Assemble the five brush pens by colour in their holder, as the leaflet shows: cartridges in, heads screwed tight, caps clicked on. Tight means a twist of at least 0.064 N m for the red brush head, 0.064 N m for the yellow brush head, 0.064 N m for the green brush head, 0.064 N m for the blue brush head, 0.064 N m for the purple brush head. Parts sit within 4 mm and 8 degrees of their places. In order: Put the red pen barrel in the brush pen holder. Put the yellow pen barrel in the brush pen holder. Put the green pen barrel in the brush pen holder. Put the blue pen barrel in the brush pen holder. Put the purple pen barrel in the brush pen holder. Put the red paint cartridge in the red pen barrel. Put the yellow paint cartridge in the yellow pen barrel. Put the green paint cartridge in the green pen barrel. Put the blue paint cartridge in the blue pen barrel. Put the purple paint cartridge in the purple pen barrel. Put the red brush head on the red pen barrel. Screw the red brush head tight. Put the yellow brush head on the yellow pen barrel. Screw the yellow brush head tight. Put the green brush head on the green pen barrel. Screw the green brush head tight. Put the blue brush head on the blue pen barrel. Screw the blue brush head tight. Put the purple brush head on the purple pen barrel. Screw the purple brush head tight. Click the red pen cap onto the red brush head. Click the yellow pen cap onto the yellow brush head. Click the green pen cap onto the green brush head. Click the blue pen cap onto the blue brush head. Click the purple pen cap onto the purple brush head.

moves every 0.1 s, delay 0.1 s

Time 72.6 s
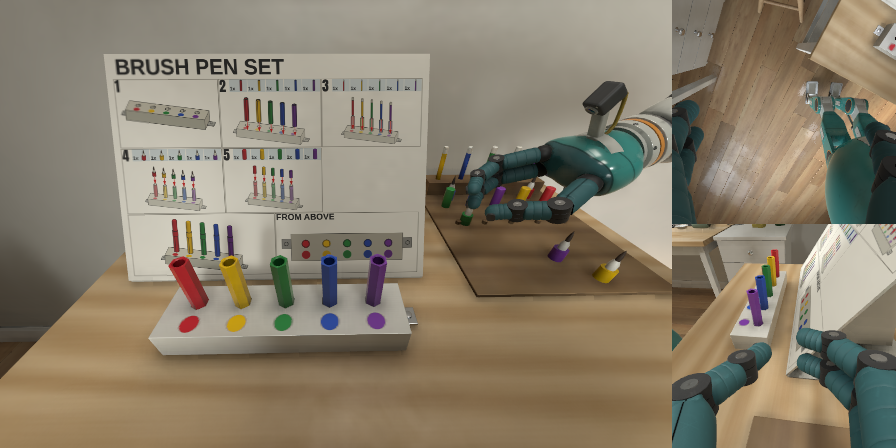C536 R548537311410541485483499599020t500481646i512518647m488518647e636492258 L397465237499600500592501540126t500575645i512426647m488426647e395416163 E476537

R541490548505498471500
R540490549506499471500
R539491550506500471500
R538493551506500471500
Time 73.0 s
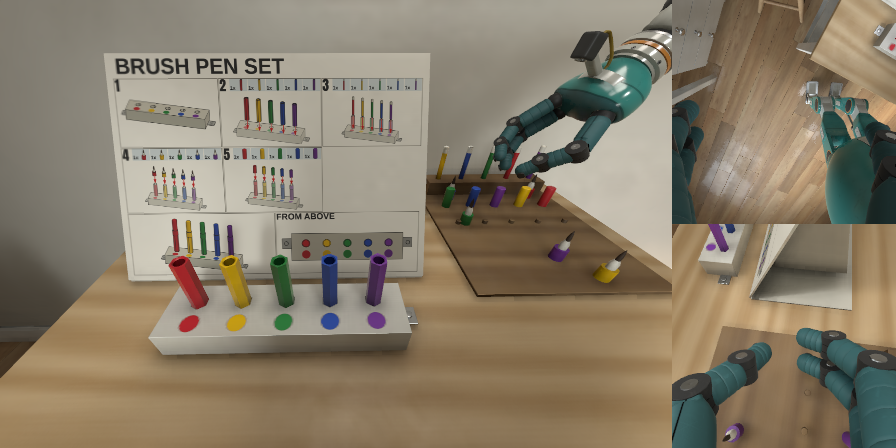C536 R567533332436576487480500598020t500481646i512518647m488518647e632475272 L398465237499600500592501540126t500575645i512426647m488426647e395416163 E476537

R537495552506500471500
R535496552506501471500
R533499550506502472500
R530503546505501474500
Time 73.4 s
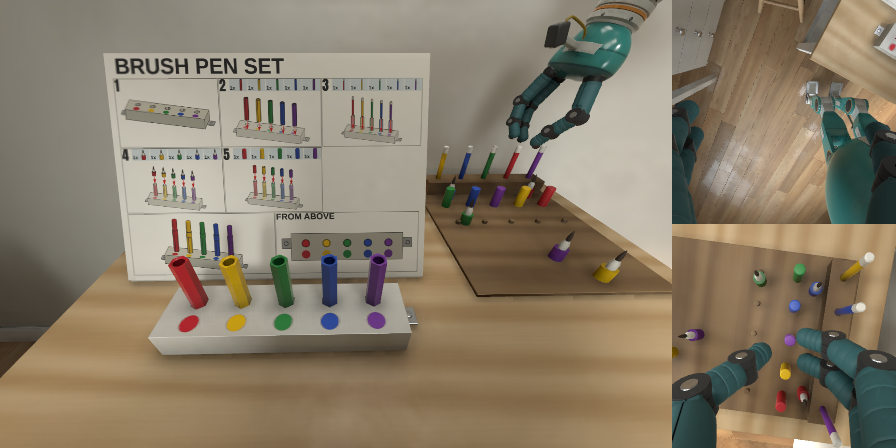C536 R585531355473596495480500598020t500481646i512518647m488518647e621473286 L398465237499600500592501540126t500575645i512426647m488426647e395416163 E476537

R519512531503500482500
R508519515502500491500
R502516504
hold
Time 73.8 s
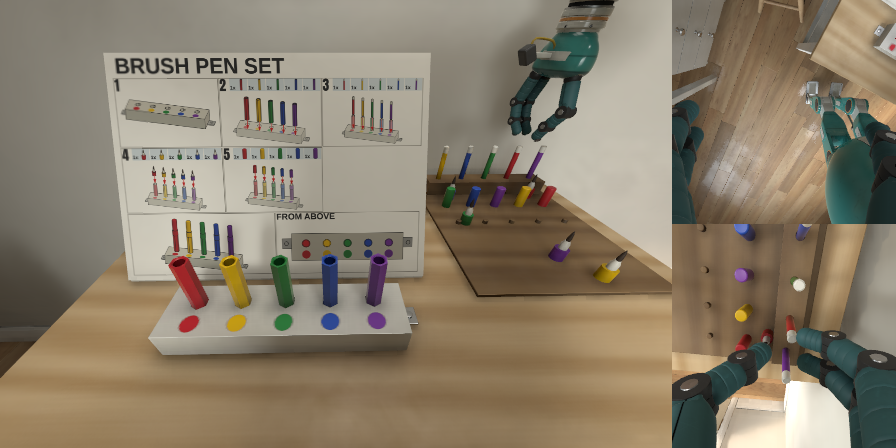C536 R595534369499600499482501598020t500481646i512518647m488518647e610475296 L397465237499600500592501540126t500575645i512426647m488426647e395416163 E476537

hold
R499501500
R499502501
R499508501
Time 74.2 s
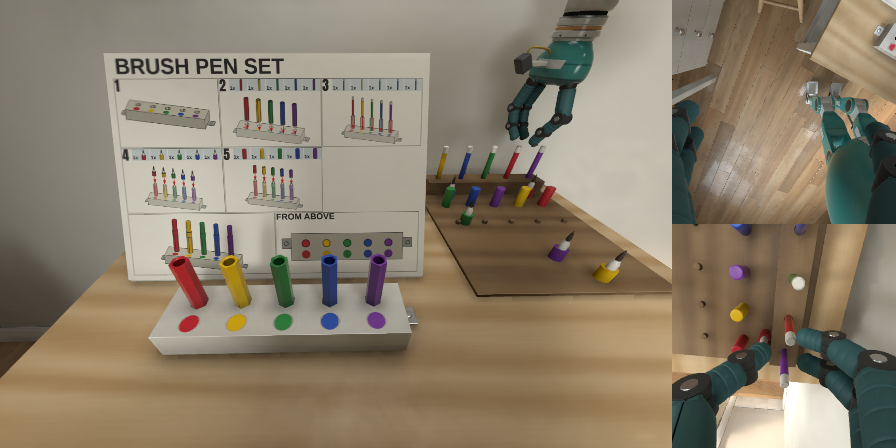C536 R595536369500600500482500598020t500481646i512518647m488518647e610476296 L398465237499600500592501540126t500575645i512426647m488426647e395416163 E476537

R498514501
R499514501
R499510501
R500505500
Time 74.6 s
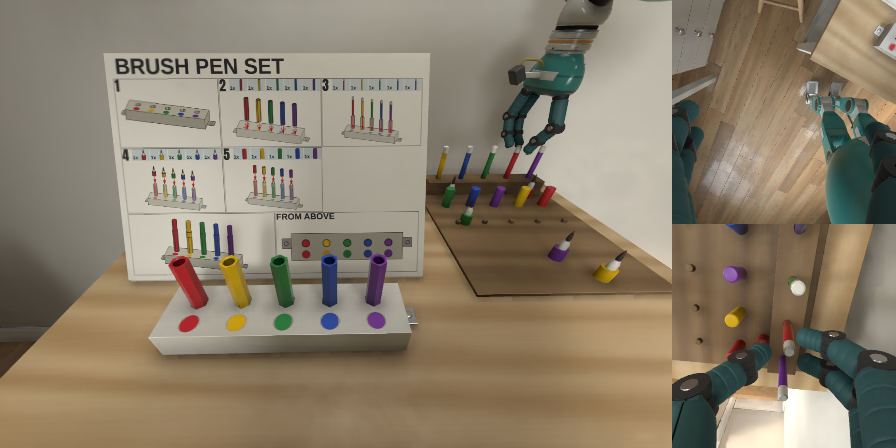C536 R594540369500600500482500598020t500481646i512518647m488518647e608478296 L397465237499600500592501540126t500575645i512426647m488426647e395416163 E476537

hold
R500500500
hold
Rt500505500i500496500m500495500
Rt500506500i500495500m500494500
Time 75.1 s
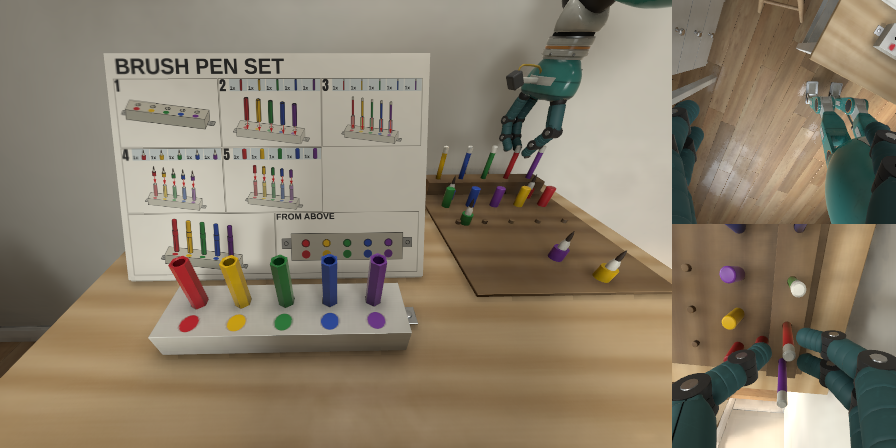C536 R594542369500600500482500598020t500481646i512518647m488518647e608479296 L397465237499600500592501540126t500575645i512426647m488426647e395416163 E476537

R501499500t500506500i500495500m500494500
Rt500506500i500495500m500494500
Rt500506500i500495500m500494500
Rt500506500i500495500m500494500
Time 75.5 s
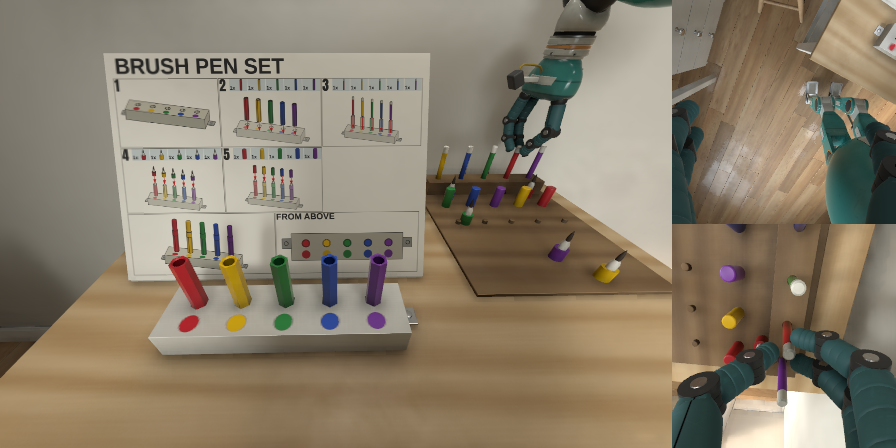C536 R594542369500600500482500598007t500488646i512513647m488511647e608479296 L397465237499600500592501540126t500575645i512426647m488426647e395416163 E476537

Ri500495500m500494500
Rt500501499i500494499
Rt500503498i500498498m500498498
hold
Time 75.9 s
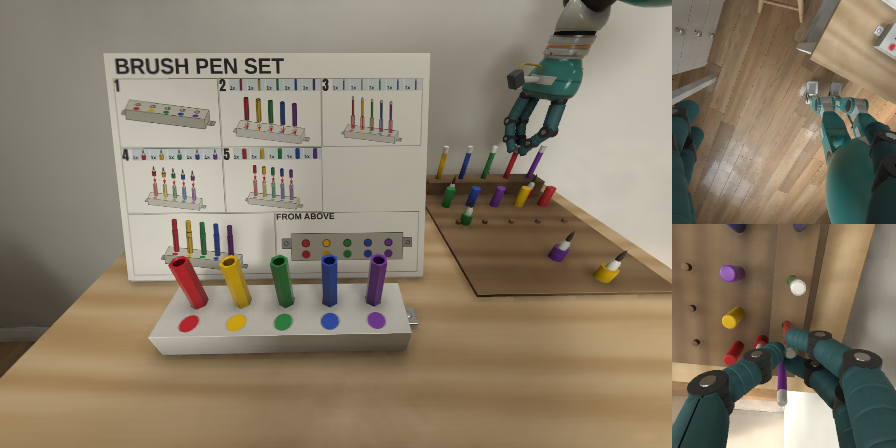C536 R594542369500600500482500598000t500493646i512509647m488506648e608479296 L397465237499600500592501540126t500575645i512426647m488426647e395416163 E476537

Ri500499499
hold
hold
hold
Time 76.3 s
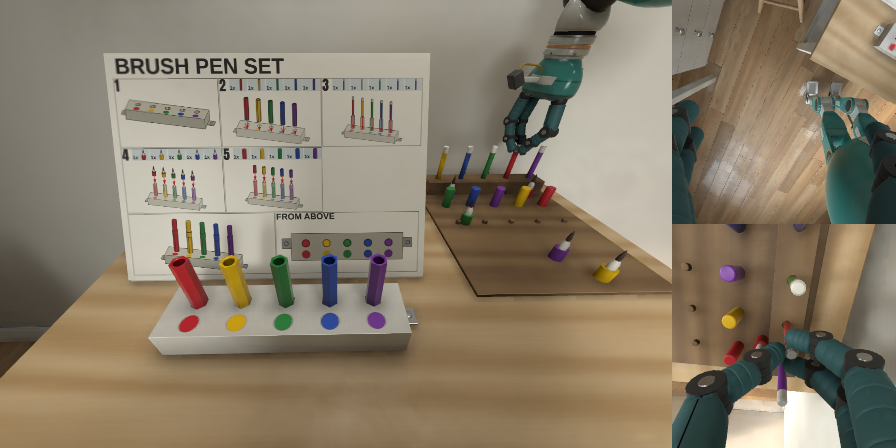C536 R594542369500600500482500598000t500493645i512509646m488506646e608479296 L397465237499600500592501540126t500575645i512426647m488426647e395416163 E476537

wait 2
R500499500
R500491500
R500481500
R500475500
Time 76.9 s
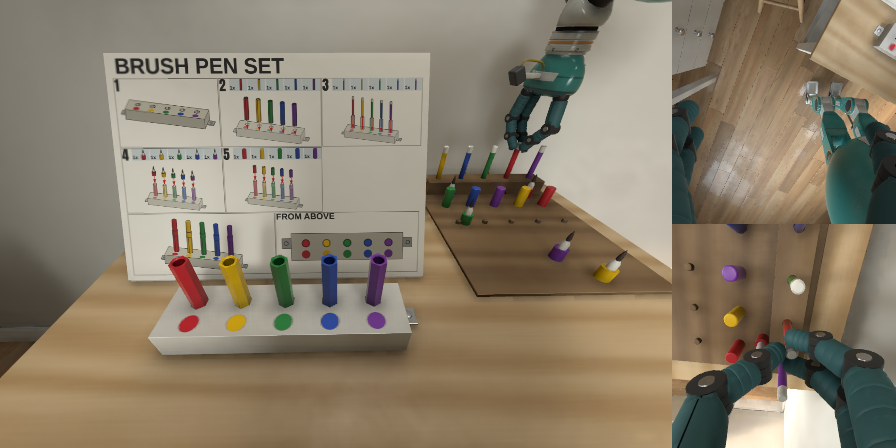C536 R594539369500600500482500598000t500493645i512509646m488506646e609478296 L397465237499600500592501540126t500575645i512426647m488426647e395416163 E476537

R499473498
R494467493
R486463485e512480493
R474470471
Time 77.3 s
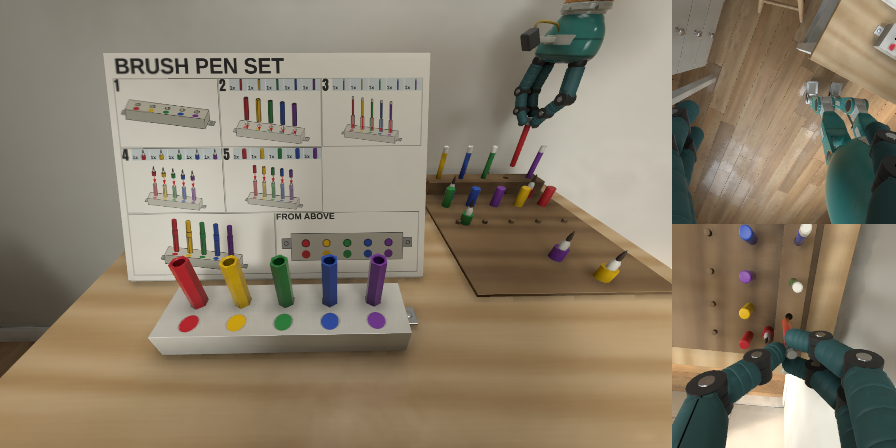C536 R592526367500600500482500598000t500493645i512509647m488506646e611473295 L397465237499600500592501540126t500575645i512426647m488426647e395416163 E476537

R463481459
R458490453
R456492452
R455494452
